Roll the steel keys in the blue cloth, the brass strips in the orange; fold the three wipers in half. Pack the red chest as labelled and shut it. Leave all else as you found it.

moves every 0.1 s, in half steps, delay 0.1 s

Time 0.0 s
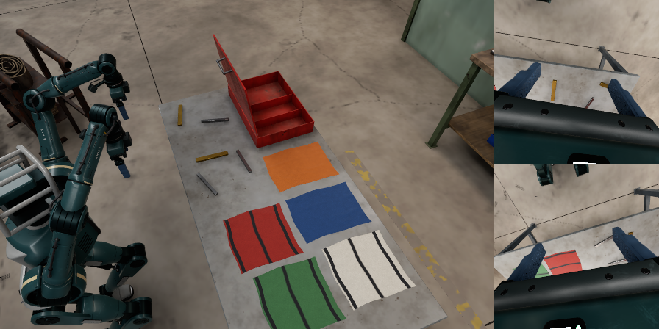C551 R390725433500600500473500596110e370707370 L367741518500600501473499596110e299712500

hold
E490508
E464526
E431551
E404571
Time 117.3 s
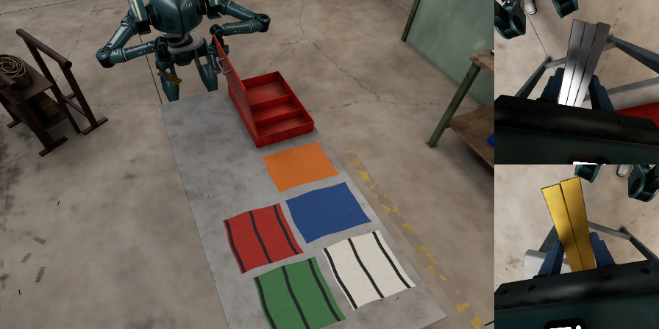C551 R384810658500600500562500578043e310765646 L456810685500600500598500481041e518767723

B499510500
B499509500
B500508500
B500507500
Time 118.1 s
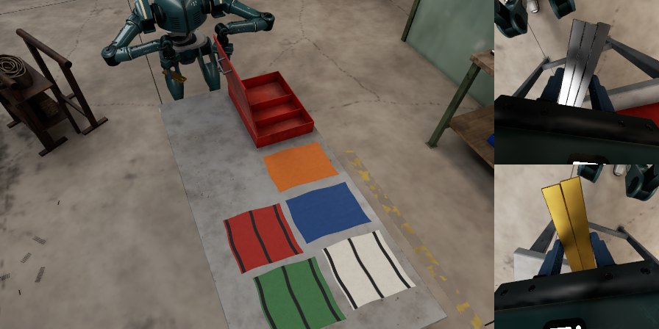C551 R389810661500600500562500578043e316765649 L461810687500600500598500481041e524767726

hold
B500501500
B499503500
B499505500
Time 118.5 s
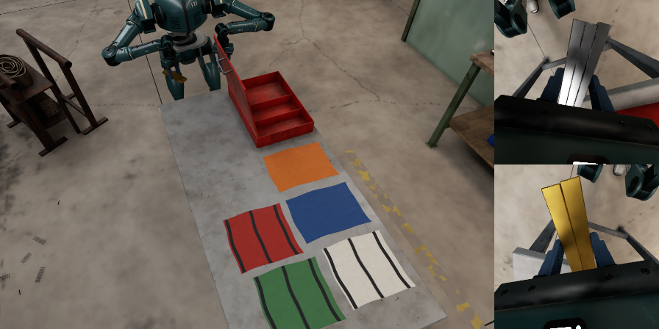C551 R390810662500600500563500578043e316765649 L462810688500600500598500481041e525767726

B499506500
B500507500
B500509500
B499510500
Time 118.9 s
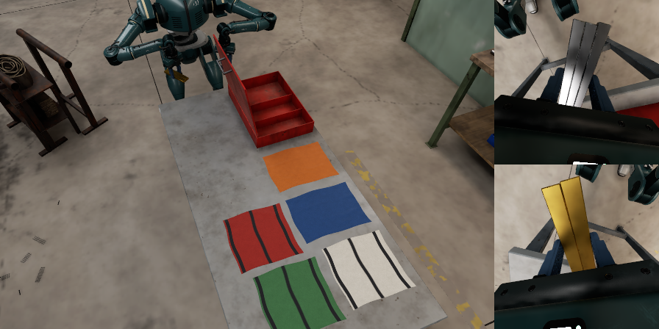C551 R393810663500600500563500578043e319765651 L465810689500600500598500481041e528767727

B499510500
B499509500
B499509500
B499510500
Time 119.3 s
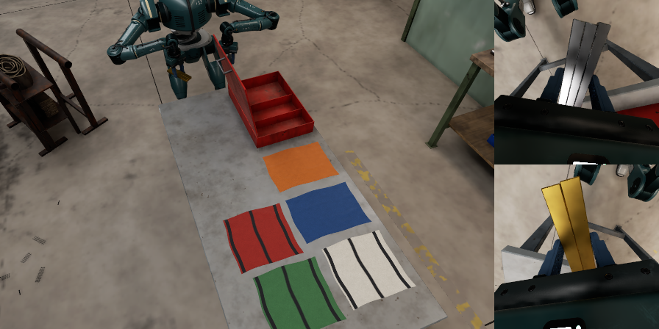C551 R397810665500600500563500578043e323765653 L469810691500600500598500481041e531767729

B499510500
B499508500
B499507500
B500506500
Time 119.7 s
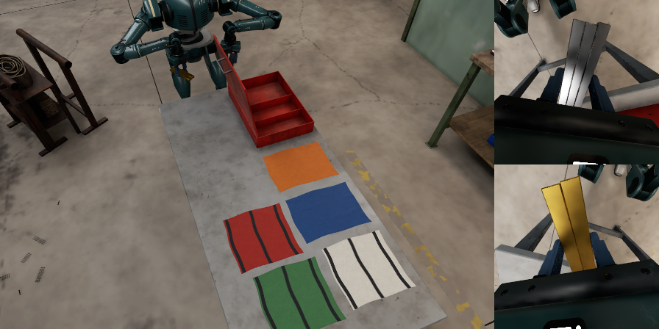C551 R400810667500600500563500578043e326765654 L472810693500600500598500481041e535767731

B500505500
B500503500
hold
B500501500
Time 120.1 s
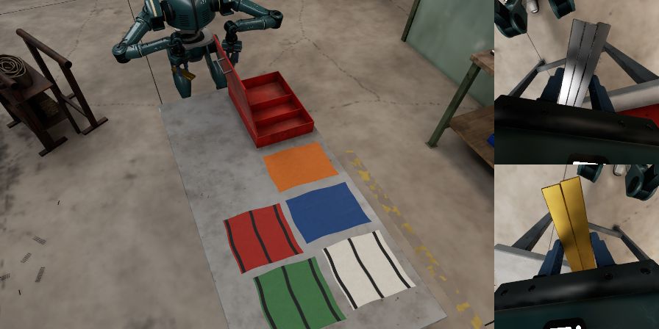C551 R402810667500600500563500578043e328765655 L474810693500600500598500481041e536767732

B500502500
B499503500
B499505500
B499506500
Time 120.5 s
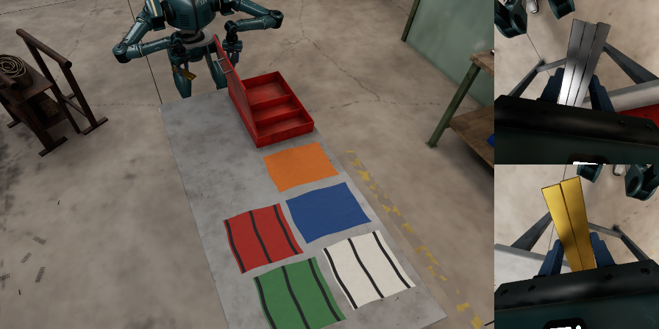C551 R403810668500600500563500578043e329765656 L475810694500600500598500481041e537767732

B500508500
B500509500
B499509500
B499509500
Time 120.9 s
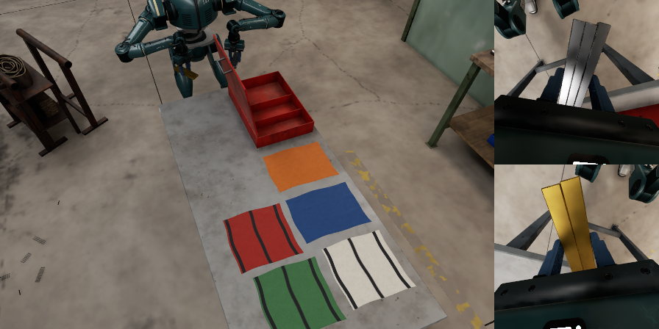C551 R407810669500600500563500578043e332765657 L479810695500600500598500481041e541767734

B499510500
B499510500
B499510500
B499509500
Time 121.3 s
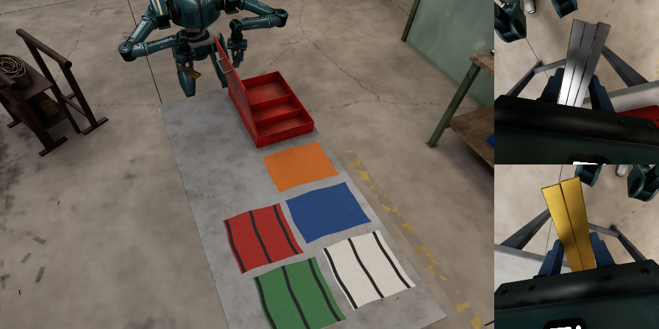C551 R411810671500600500563500578043e336765659 L483810697500600500598500481041e545767736

B499508500
B499507500
B500506500
B500505500
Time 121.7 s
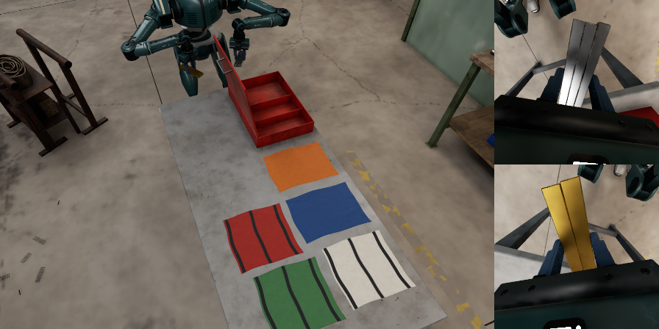C551 R413810673500600500563500578043e339765660 L485810699500600500598500481041e548767737

hold
B500501500
hold
B500502500
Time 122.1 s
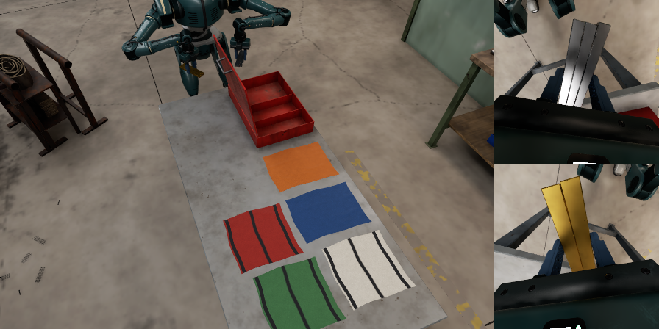C551 R414810673500600500563500578043e340765661 L486810699500600500598500481041e548767737

B499504500
B499505500
B499506500
B500508500
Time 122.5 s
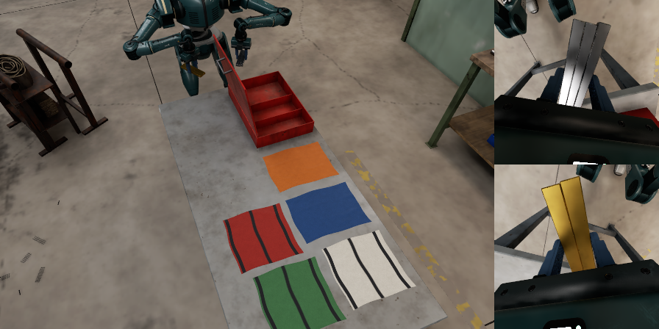C551 R416810674500600500563500578043e342765662 L488810700500600500598500481041e550767738

B500509500
B499509500
B499510500
B499510500
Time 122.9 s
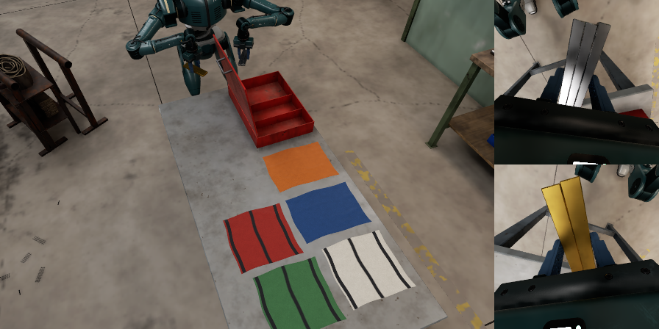C551 R420810676500600500563500578043e346765663 L492810702500600500598500481041e554767740

B499510500
B499509500
B499509500
B499508500
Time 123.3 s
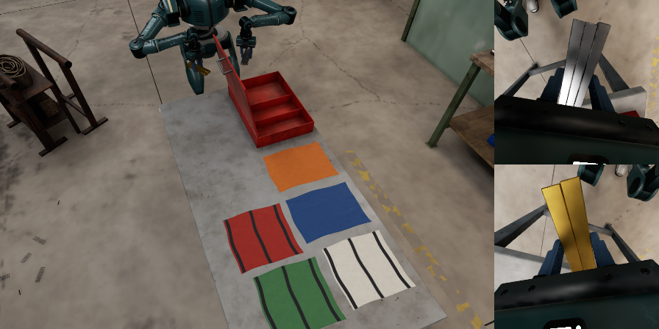C551 R424810678500600500563500578043e349765665 L496810703500600500598500481041e558767742

B499507500
B500506500
B500505500
hold
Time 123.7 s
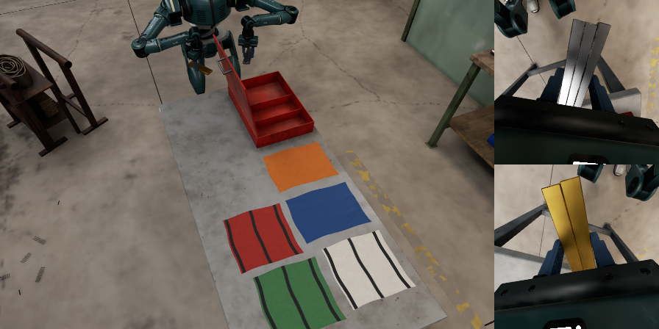C551 R426810678500600500563500578043e352765666 L498810704500600500598500481041e560767743

hold
B500501500
B500502500
B500504500
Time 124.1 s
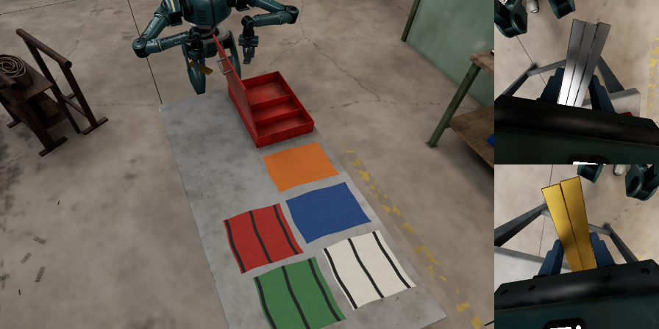C551 R426810679500600500563500578043e352765667 L498810705500600500598500481041e561767743

B499505500
B499507500
B499508500
B499509500
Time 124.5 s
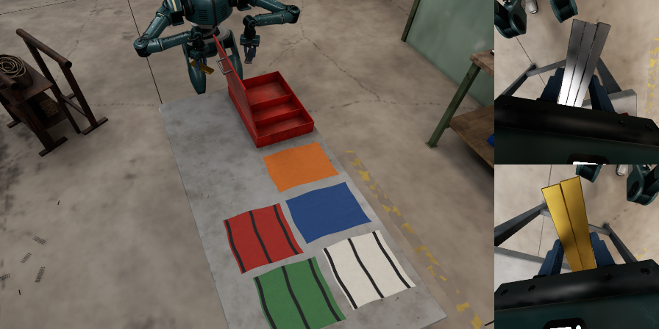C551 R429810680500600500563500578043e355765668 L501810706500600500598500481041e563767745

B499509500
B499509500
B500510500
B500510500
